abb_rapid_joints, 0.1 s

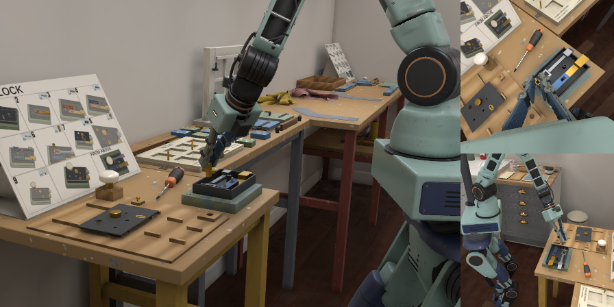R joints 37 27 27 136 -106 35 139, 448 -204 107, 34 -48 -81, -82 -58 0, 12. Torso joints 387. Base. Camera 410 1008 429, -1 -97 -25, -100 0 4
MoveAbsJ [37.2,26.6,27.4,135.7,-105.8,35.0,138.9], vmax, fine, tool0;
g_MoveTo 12.4;
Set_torso [386.6];
Set_base [0.0,0.0,0.0];

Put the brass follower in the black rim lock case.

MoveAbsJ [39.4,28.5,25.7,134.3,-110.4,34.2,140.3], vmax, fine, tool0;
g_MoveTo 0.3;
